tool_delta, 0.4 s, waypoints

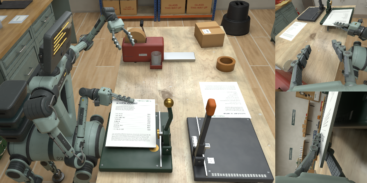R -70 845 1010, 95 3 -31, -2 100 3, 3. L -93 698 1325, 42 50 -76, -88 0 -48, 70. Camera 903, -2 61 79, 100 4 0

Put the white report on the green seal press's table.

R514503507499501500497 L500500500
